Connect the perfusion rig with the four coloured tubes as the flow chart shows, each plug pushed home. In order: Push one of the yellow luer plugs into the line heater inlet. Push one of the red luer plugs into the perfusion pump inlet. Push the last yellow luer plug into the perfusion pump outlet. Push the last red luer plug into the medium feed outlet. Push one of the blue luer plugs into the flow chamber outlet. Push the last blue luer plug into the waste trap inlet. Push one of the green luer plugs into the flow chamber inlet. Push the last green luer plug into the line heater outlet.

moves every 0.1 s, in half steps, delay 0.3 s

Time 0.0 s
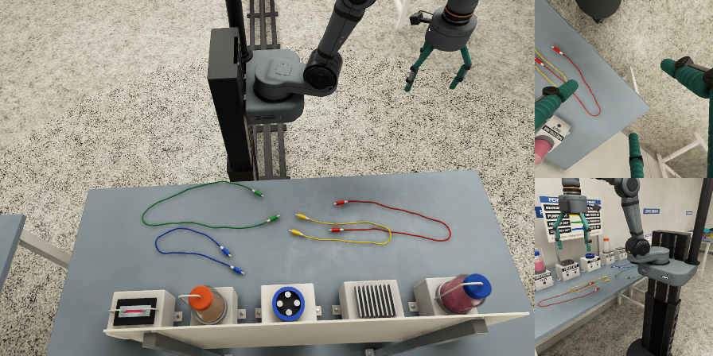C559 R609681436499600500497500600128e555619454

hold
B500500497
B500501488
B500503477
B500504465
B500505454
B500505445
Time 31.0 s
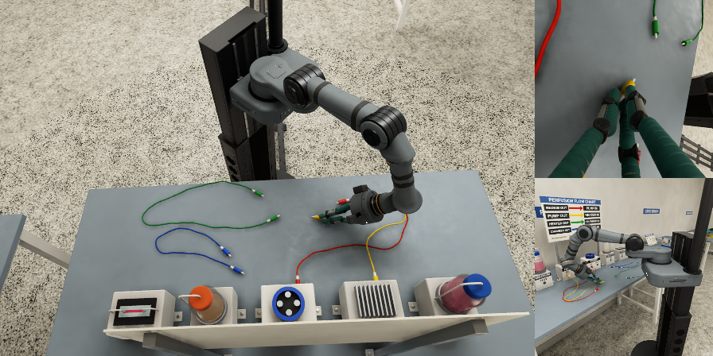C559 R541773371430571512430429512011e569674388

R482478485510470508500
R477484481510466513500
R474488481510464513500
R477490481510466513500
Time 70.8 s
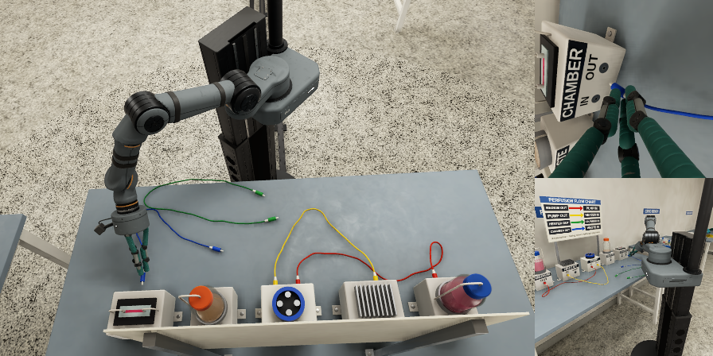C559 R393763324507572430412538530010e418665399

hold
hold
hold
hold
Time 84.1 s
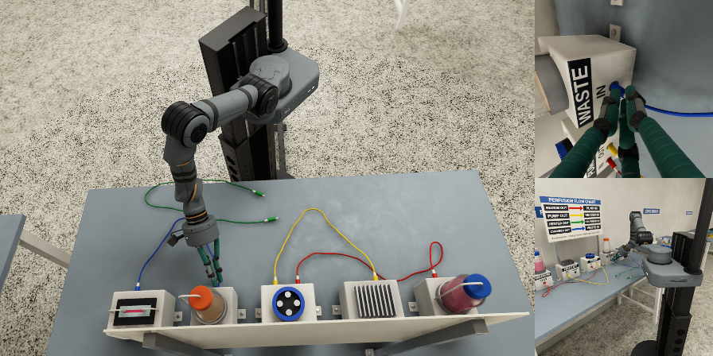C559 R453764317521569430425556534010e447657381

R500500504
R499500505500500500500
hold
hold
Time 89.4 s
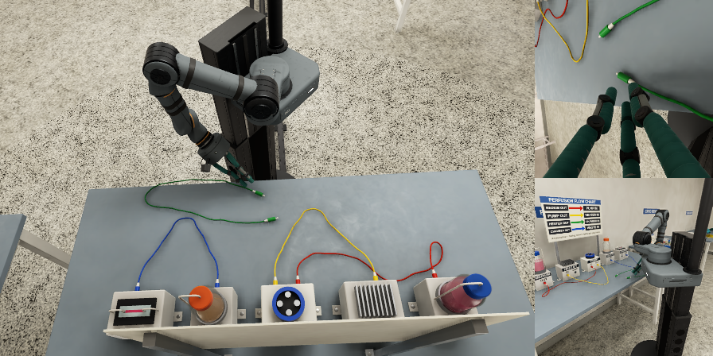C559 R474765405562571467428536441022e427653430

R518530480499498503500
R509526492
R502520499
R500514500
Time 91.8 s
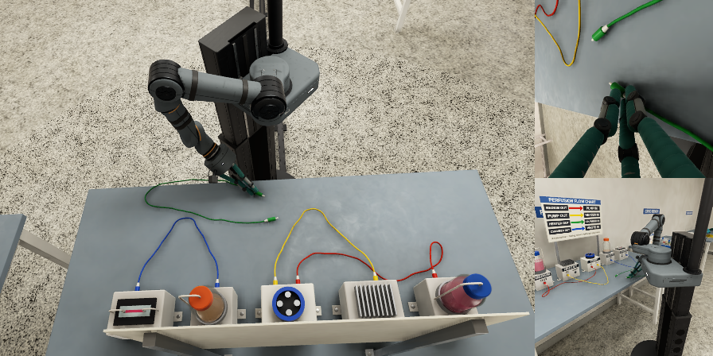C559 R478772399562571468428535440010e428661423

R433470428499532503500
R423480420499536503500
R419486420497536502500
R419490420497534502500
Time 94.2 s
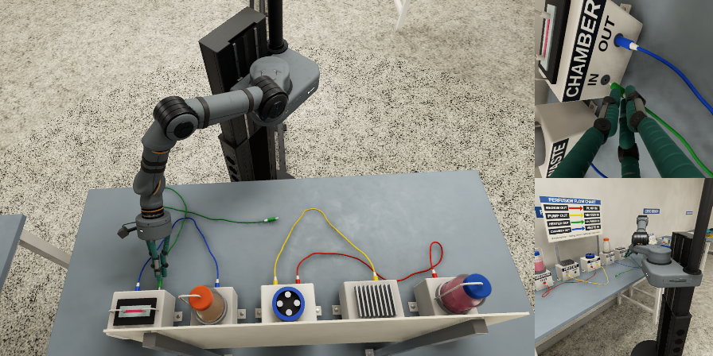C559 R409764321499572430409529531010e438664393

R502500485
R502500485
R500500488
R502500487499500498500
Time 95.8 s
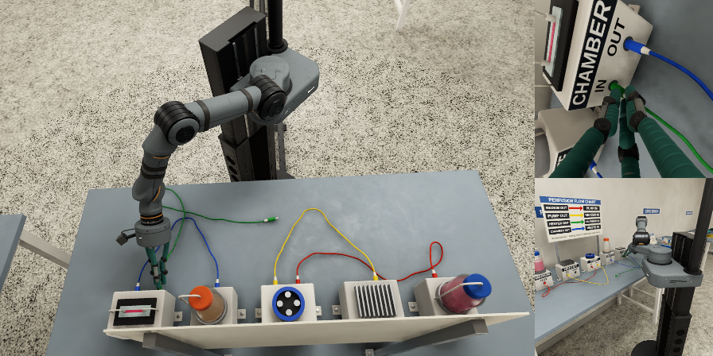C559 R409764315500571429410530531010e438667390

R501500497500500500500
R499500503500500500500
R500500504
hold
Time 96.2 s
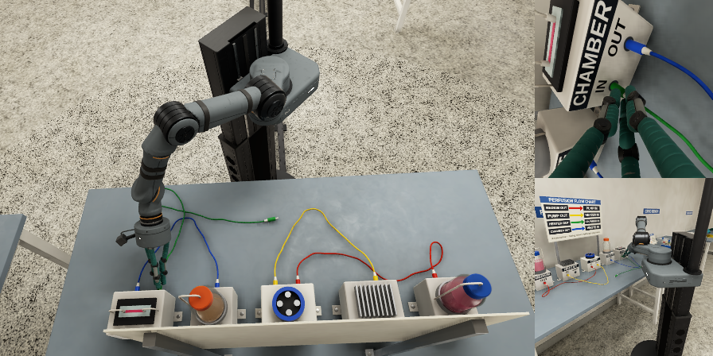C559 R409764315500572430410530531010e438666390

hold
R500500504503500501513
hold
hold
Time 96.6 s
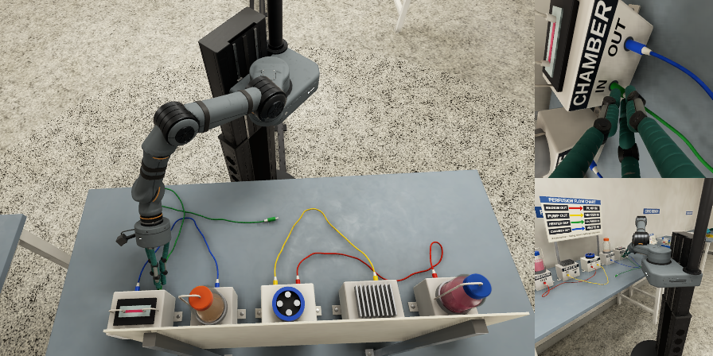C559 R409764315500572430410530531010e438666390

R498500501
hold
hold
R501494502
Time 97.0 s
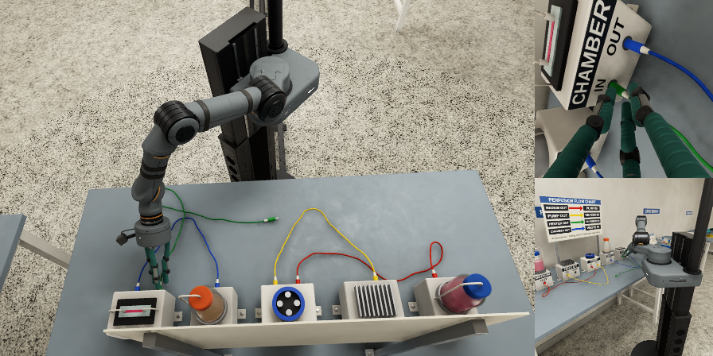C559 R409764316499572431410529531023e438665390

R502482508499498498500
R514476519499490498500
R531474535500480500500
R547482542501470502500
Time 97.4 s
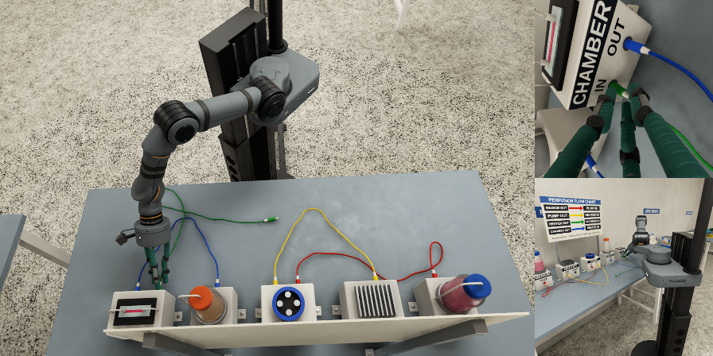C559 R409764316499572431410529531023e438665390

R555494541502464499500
R557504540502462499500
R557508540502460499500
R557506540502460499500
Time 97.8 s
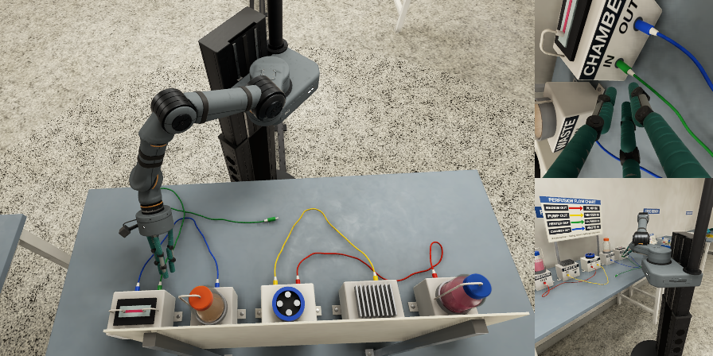C559 R417759323511572432405529516023e438659394

R557504540502462499500
R558502542502462499500
R558500542502460499500
R555500541502460499500
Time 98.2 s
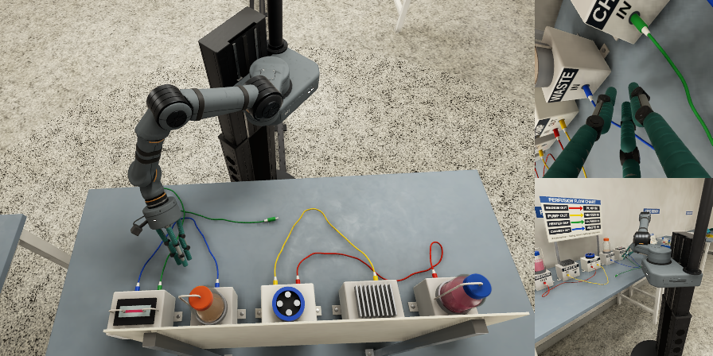C559 R429760332530573438405529488023e435658397

R555502544502460499500
R554502542502462499500
R555502541503462498500
R555502541503462498500
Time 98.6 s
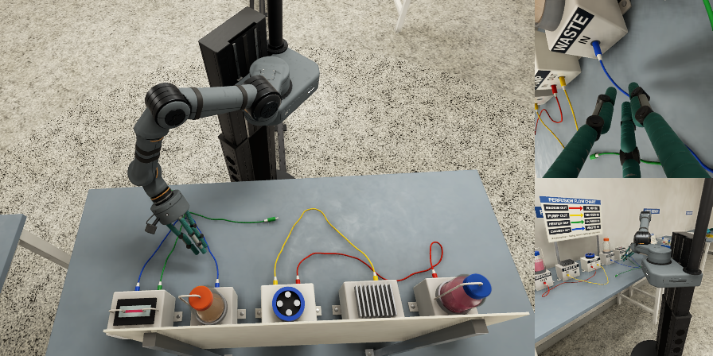C559 R441760342546573450412529462023e434657397

R554504540502462499500
R554504540501462497500
R554502540502462496500
R553502538503462498500
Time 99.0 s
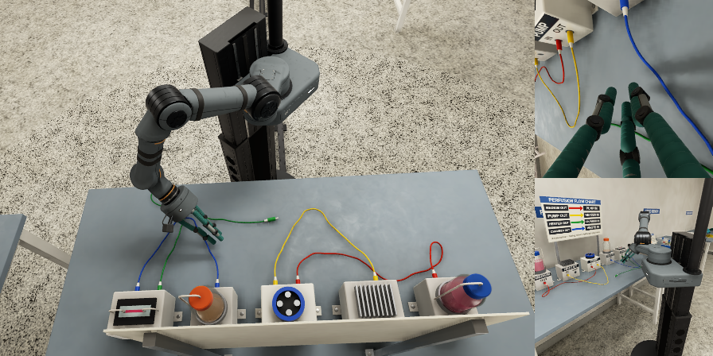C559 R453760351559574467427531439023e435657396

R552502539503462498500
R552500539502462496500
R552500539502462496500
R551502537503462498500
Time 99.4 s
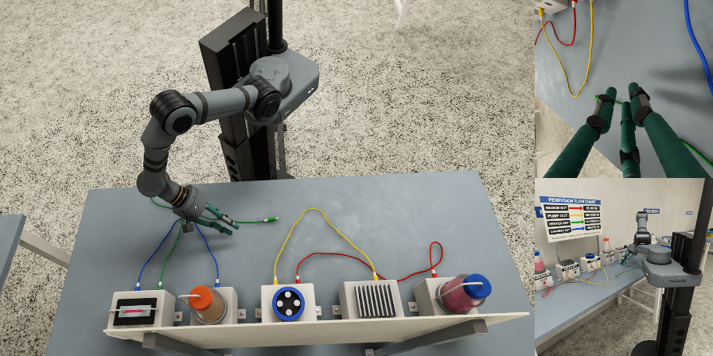C559 R463761359566573483445532423023e439657392

R549508534503466498500
R546514526501474497500
R535520516501484497500
R521518508
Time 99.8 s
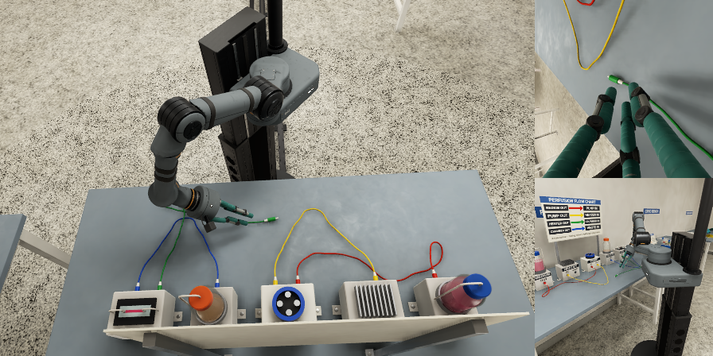C559 R476761368569572507473535410023e444658386

R509510504500498500500
hold
hold
hold
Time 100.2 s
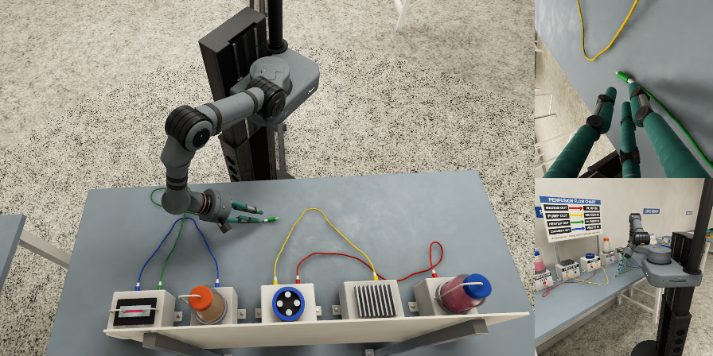C559 R482765371569571515483536408023e448661382

R517512497
R535524495
R539530495
R528530497501500502500
R513526499
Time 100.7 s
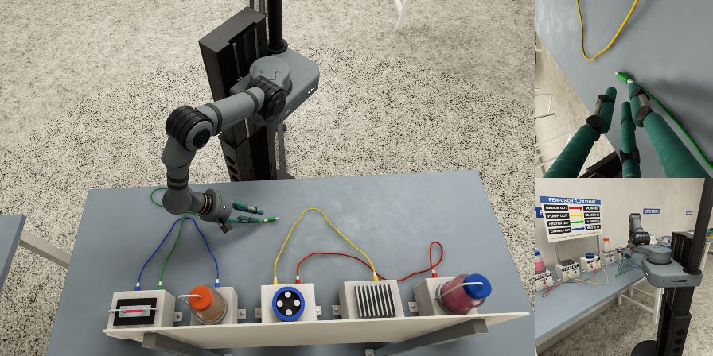C559 R484766371569571514483535408023e449661381

R503520498
R499512498
R500508500
hold
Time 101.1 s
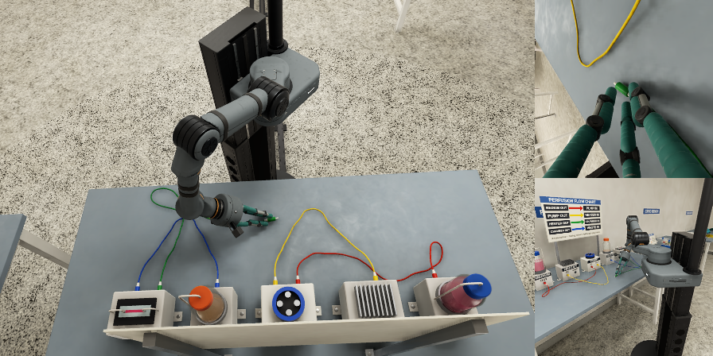C559 R490772371569571515483536408023e452665378

hold
R500508500501500502490
R500508500501500502490
R500508500501500502490
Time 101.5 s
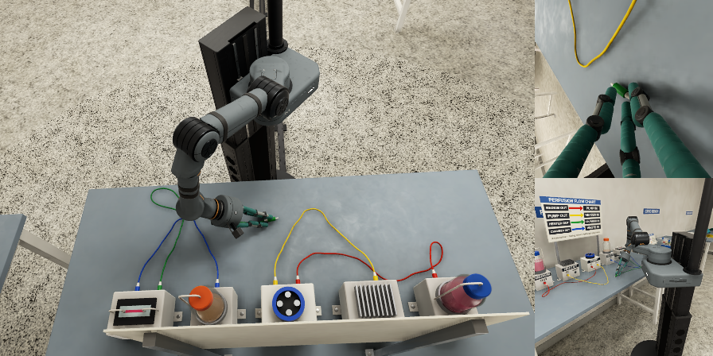C559 R490773370569571515483536408023e452667378

R501508502500500500490
R501504506500500500487
hold
hold
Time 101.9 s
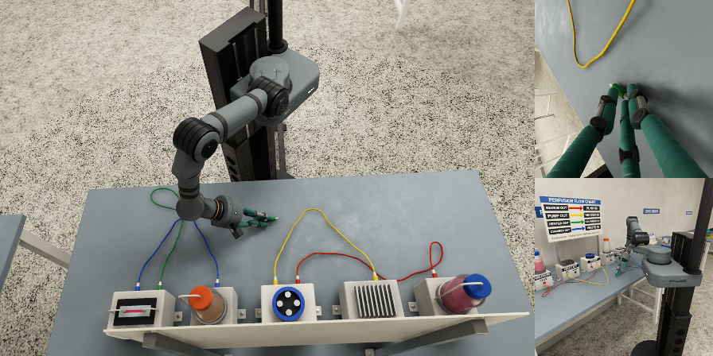C559 R490773370569571515483535408017e452667378

hold
hold
hold
hold
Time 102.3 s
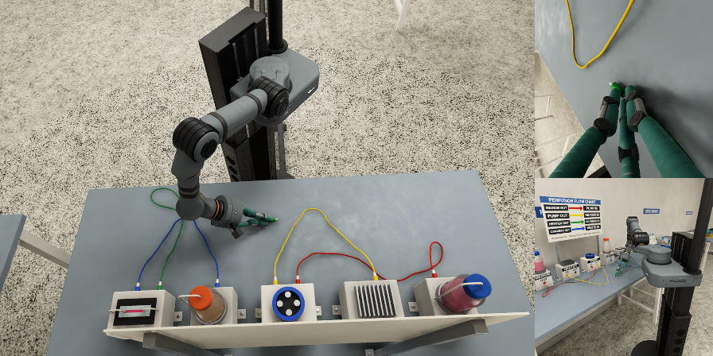C559 R490774370569571514482535408010e452667378

hold
R503488498502502499500
R509472495502506499500
R521462485501516497500
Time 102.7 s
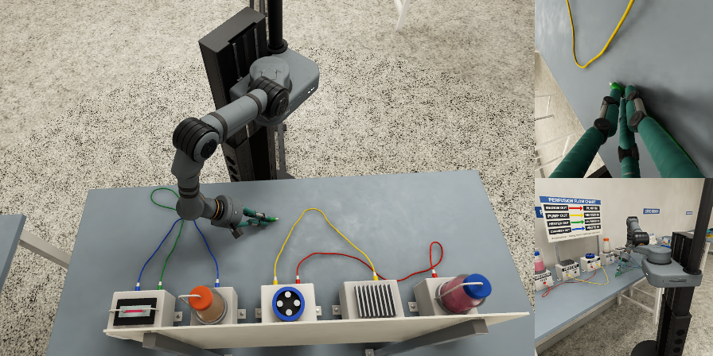C559 R490774370569571514482535408010e452667378

R537460475502526496500
R545466470504532495500
R550476467506536494500
R552482466506538494500
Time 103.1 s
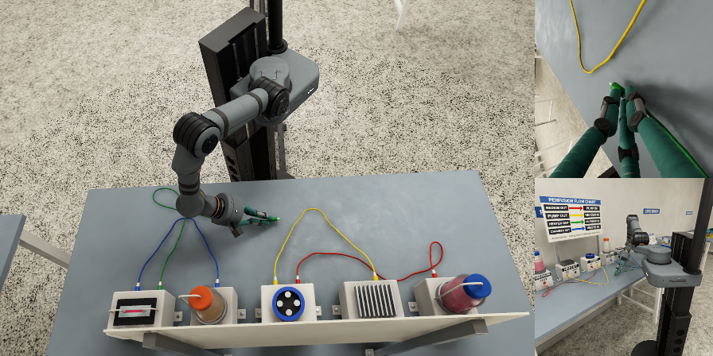C559 R492769368570570510477536410010e453662379

R551486464506538494500
R552490466506538494500
R550492467508536493500
R549492465509536495500
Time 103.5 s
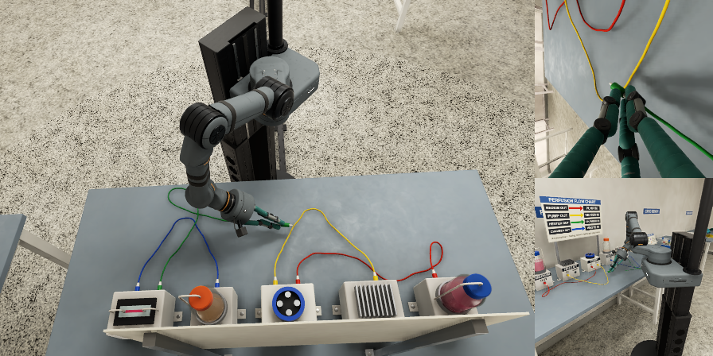C559 R503763362573568494456540420010e459656381

R551494464509538495500
R551496464507538496500
R550496467507536496500
R549498465508536498500
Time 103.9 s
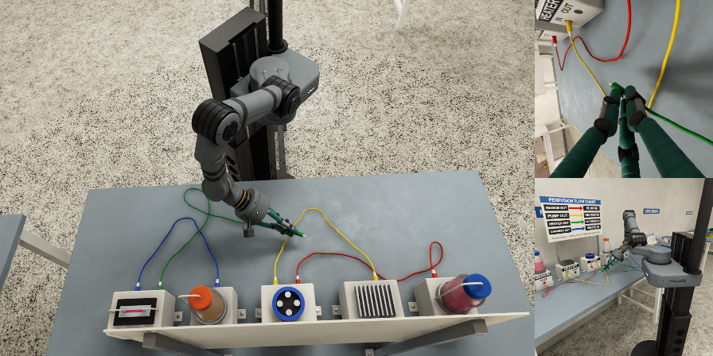C559 R514761354572566478437547438010e467654381

R551498464508538498500
R554500465508538498500
R552500466508538498500
R551500469506538499500
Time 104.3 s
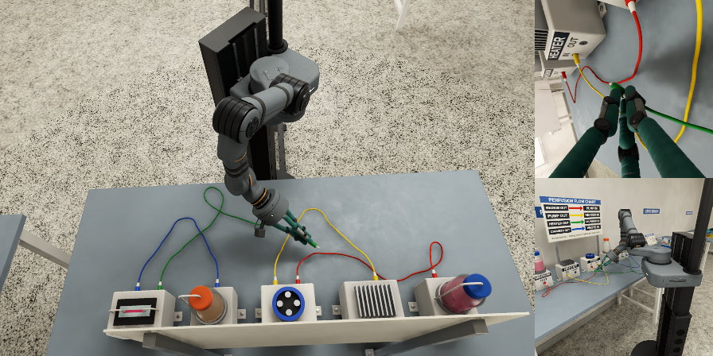C559 R525760346565566462424552461010e480653381

R549502473505538497500
R548504475505538497500
R548506478505538497500
R549508480503538498500
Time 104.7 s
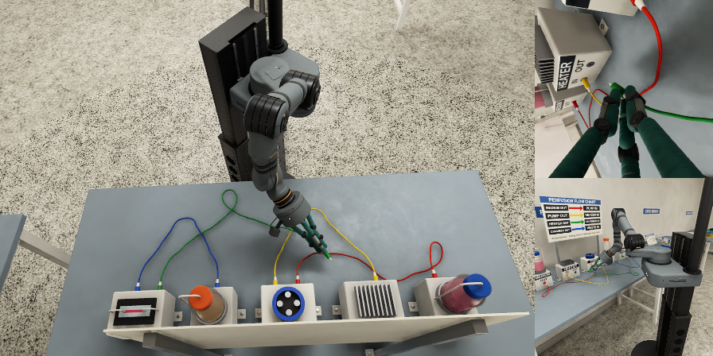C559 R537760339553568450418555487010e498651382

R548508483503538498500
R544508480501536497500
R538510477501532497500
R526508473499522498500
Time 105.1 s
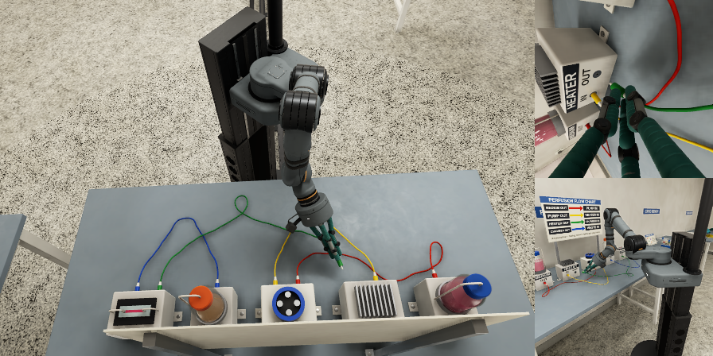C559 R547762335539569439419557512010e518652385

R515506470499512498500
R507504477499506498500
R501502486500502500500
hold
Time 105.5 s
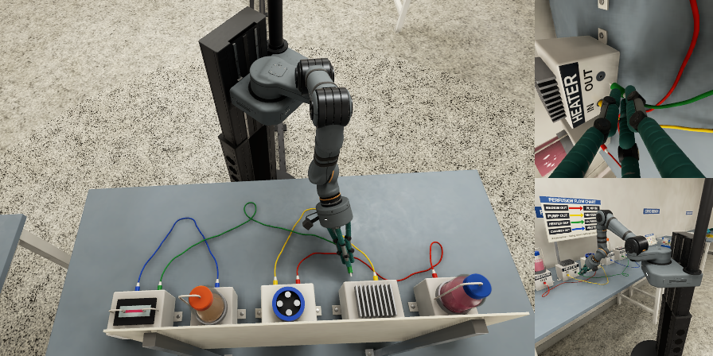C559 R555764330526569432425558531010e535655389

hold
hold
hold
R502498492
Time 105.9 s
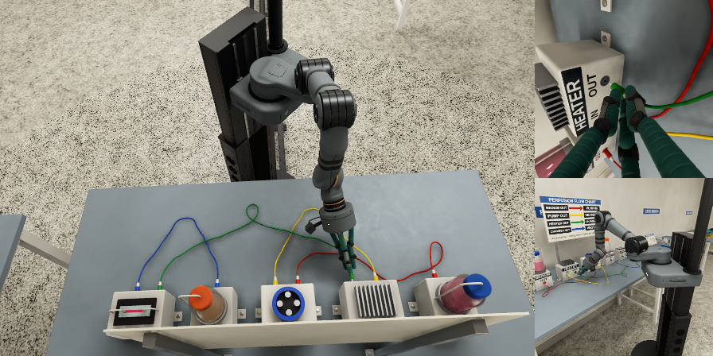C559 R556765326524569432426559533010e536656388

R504498484
R502500485
R500500488
R500498488
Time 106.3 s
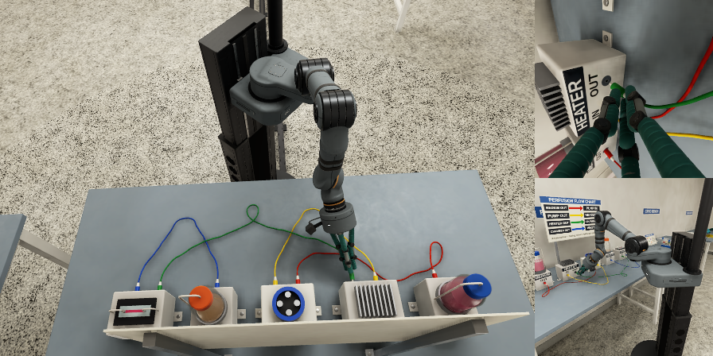C559 R556764325524569432426559532010e536656388

R500498488497502499500
R500498484
R500496481495500499500
hold
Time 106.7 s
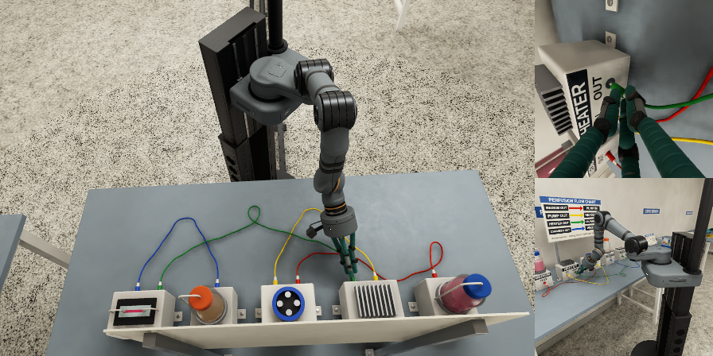C559 R556764323524569432426558533010e536656387

R501496486496500500500
hold
hold
R501496474493500500500
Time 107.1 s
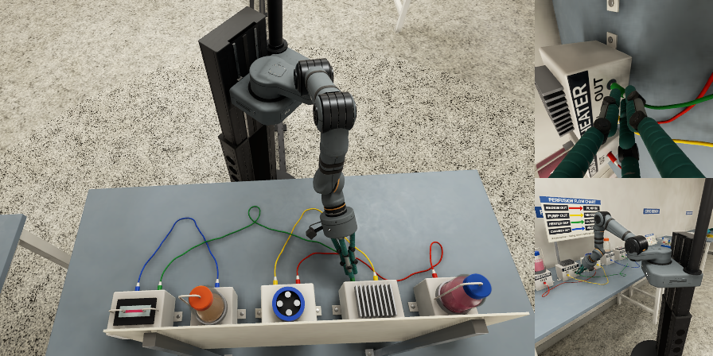C559 R556764322525568431426559532010e536657387

R502494464
R502494464
hold
R501496478
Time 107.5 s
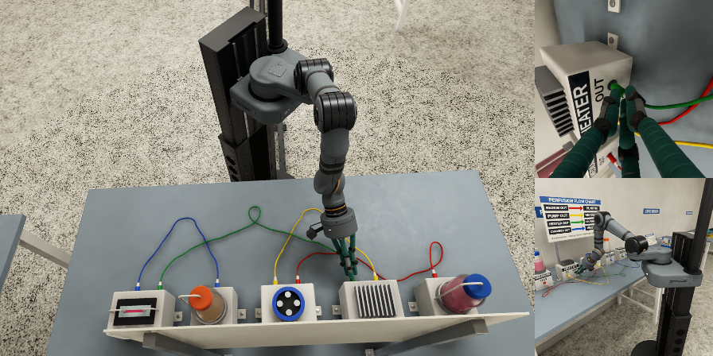C559 R556764321524568431426559532010e536657387

R500496488497500499500
R500498496500500500500
R501500502500500500500
R499500503500500500500
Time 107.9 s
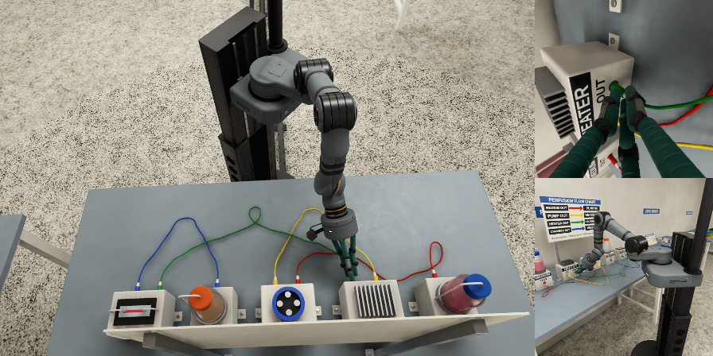C559 R556764321524568431426559532010e536657386

hold
R499500503
hold
R499500503502500499512
R500500500
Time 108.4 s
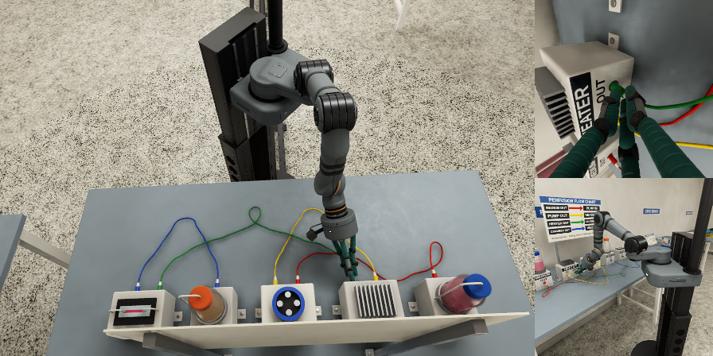C559 R556764321524569432426558533010e536656387

R498498501500500500500
R497490502
R494482509
R488466519
R486456527
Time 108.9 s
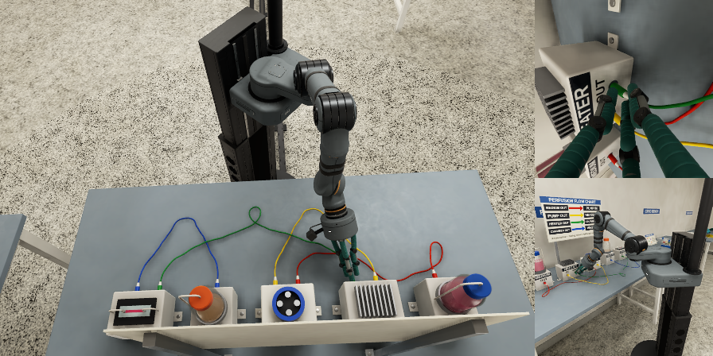C559 R556764321524569432426559533022e536656387

R491468520
hold
hold
R501502497
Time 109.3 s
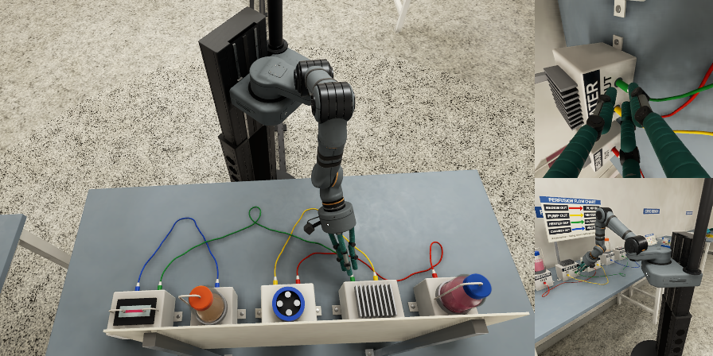C559 R554759324524569432426559533022e534650391

R498496504500500500540
R490470522500500500540
R483446541500500500540
R479436550500500500540
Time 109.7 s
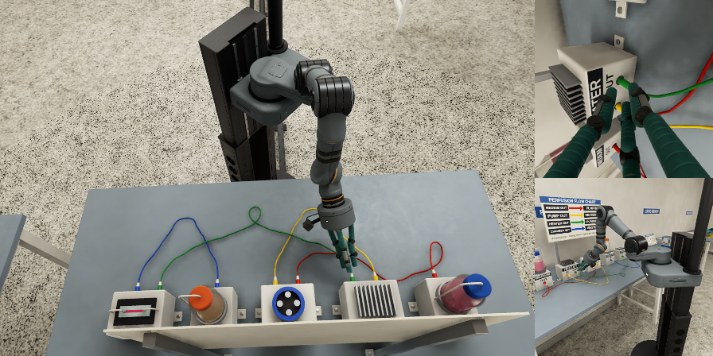C559 R554756325524569432426558533022e534648392

R479436550500500500539
R484448543
R487462533e494468555
R490476522
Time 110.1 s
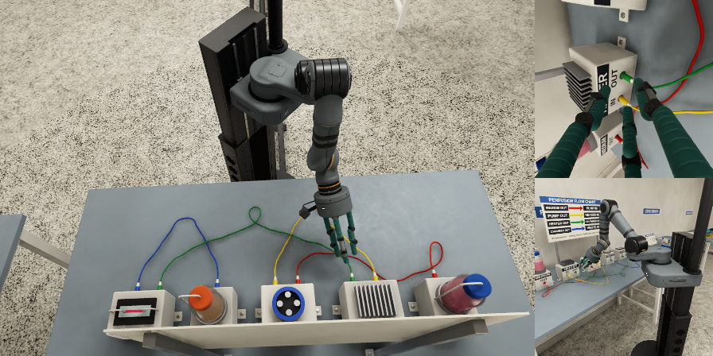C559 R550746333524569432426559533045e532639400

R495486515
R497494507
hold
hold
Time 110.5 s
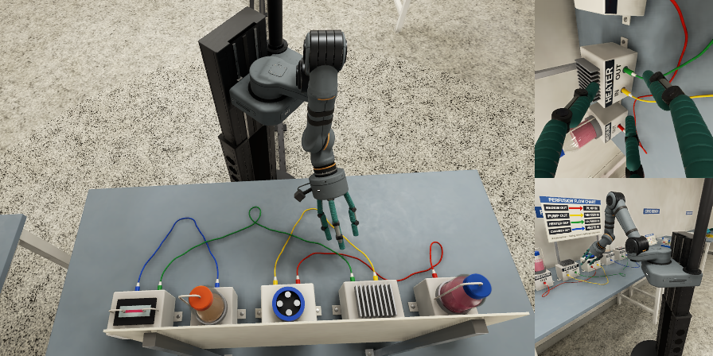C559 R548738340524569432426559533076e530631411

hold
hold
hold
hold
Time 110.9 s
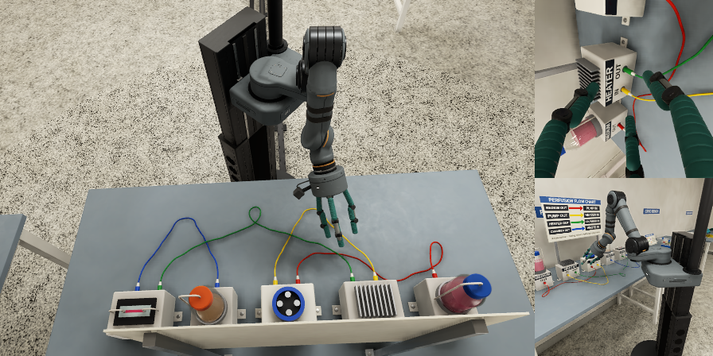C559 R547737341524569432426559533075e530630412

hold
hold
hold
hold
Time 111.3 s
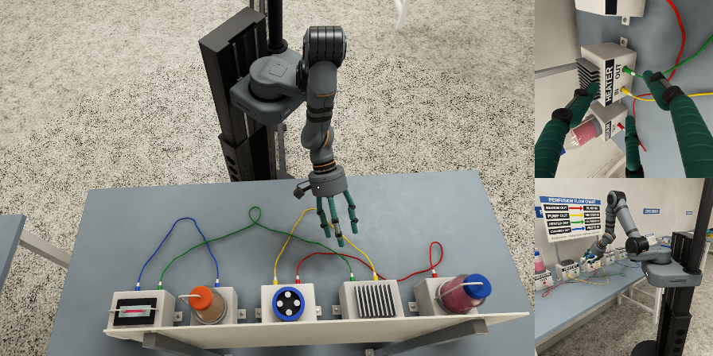C559 R547737341524569432426559533076e530630412

hold
hold
hold
hold
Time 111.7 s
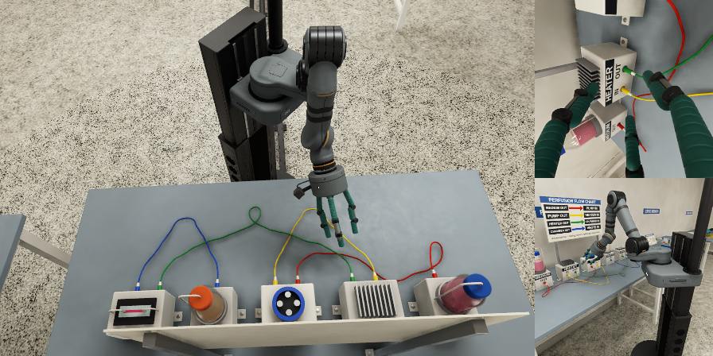C559 R547737341524569432426559533076e530630412

done
